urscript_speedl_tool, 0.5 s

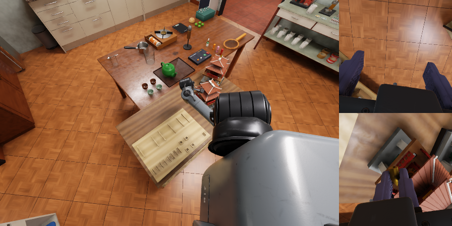R 163 792 614, 31 89 34, 11 -39 92, 14. L -244 744 -510, 0 100 0, 18 0 98, 94. Base. Head -80 60. Camera 1812, 0 87 50, 100 0 0

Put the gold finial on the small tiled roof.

speedl(in_tool([-0.076, 0.058, -0.013, -0.23, -0.29, -0.60]), a=5) # right
rq_move(255) # right
speedl(in_tool([0.000, 0.000, 0.000, 0.00, 0.00, 0.00]), a=5) # left
rq_move(0) # left
set_base([0.000, 0.000, 0.000])
set_head([0.00, 0.00])
